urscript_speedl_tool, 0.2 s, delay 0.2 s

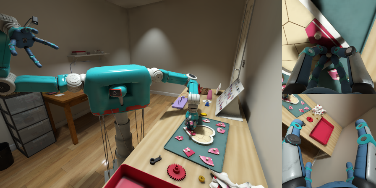R -403 -9 531, 77 53 -36, -49 12 -87, 126, tips 0 -73 123, 72 0 123, 0 72 123, -72 0 123. L 331 536 783, 0 100 0, -98 1 -19, 16, tips 0 15 123, 14 0 123, 0 -14 123, -14 0 123. Base. Camera 570, -1 33 94, 100 4 0

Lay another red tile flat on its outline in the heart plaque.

speedl(in_tool([0.000, 0.000, 0.000, 0.00, 0.00, 0.00]), a=5) # right
rq_move(0) # right
set_thumb([0.000, 0.000, 0.000]) # right
set_index([0.000, 0.000, 0.000]) # right
set_middle([0.000, 0.000, 0.000]) # right
set_ring([0.000, 0.000, 0.000]) # right
speedl(in_tool([0.002, 0.000, -0.033, 0.00, 0.00, 0.00]), a=5) # left
rq_move(216) # left
set_thumb([0.000, 0.000, 0.000]) # left
set_index([0.000, 0.000, 0.000]) # left
set_middle([0.000, 0.000, 0.000]) # left
set_ring([0.000, 0.000, 0.000]) # left
set_base([0.000, 0.000, 0.00])
